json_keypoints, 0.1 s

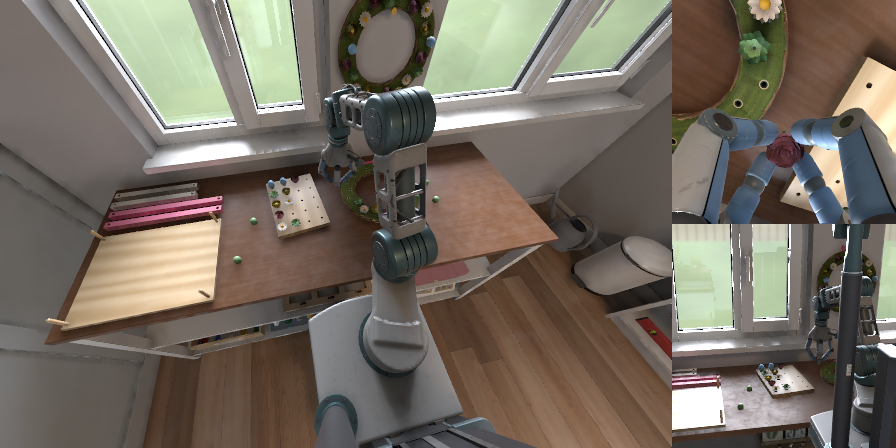R 607 15 898, 1 0 -100, 24 97 1, 26, tips 0 -21 156, 22 0 156, 0 25 157, -24 0 157. Base. Camera 10 148 1489, 56 -12 -82, -21 -98 0
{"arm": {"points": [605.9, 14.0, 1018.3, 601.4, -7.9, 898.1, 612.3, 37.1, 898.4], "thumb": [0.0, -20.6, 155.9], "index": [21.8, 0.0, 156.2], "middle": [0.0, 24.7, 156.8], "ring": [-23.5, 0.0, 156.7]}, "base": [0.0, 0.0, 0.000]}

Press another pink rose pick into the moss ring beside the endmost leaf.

{"arm": {"points": [592.3, -21.0, 1007.2, 589.7, -36.9, 887.2, 594.2, -5.5, 887.1], "thumb": [0.0, 0.0, 144.2], "index": [-8.8, 0.0, 136.5], "middle": [0.0, -9.0, 136.0], "ring": [9.2, 0.0, 135.9]}}
